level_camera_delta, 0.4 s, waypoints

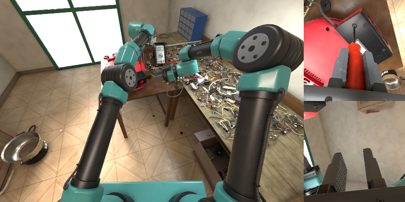R 29 458 594, -92 38 7, -8 0 -100, 29. L -82 457 799, 3 99 13, -35 13 -93, 21. Camera 739, 0 75 66, 100 0 0

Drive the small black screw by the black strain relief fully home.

R500500500 L500501502497400487479
